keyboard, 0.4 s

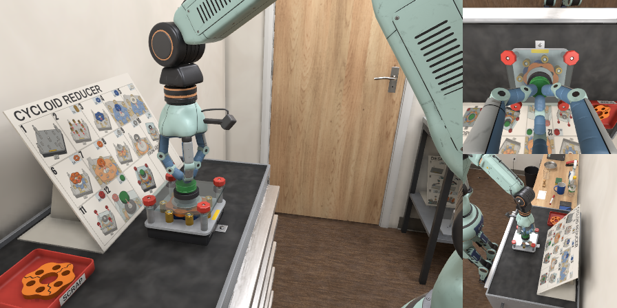R -91 302 641, 1 100 0, -69 1 -73, 9, tips 0 -14 145, 10 6 144, -11 6 144. Base. Camera 1380, 0 37 93, 100 0 0

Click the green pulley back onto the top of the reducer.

> f8 z10 thumb 0 1 -1 index -1 0 0
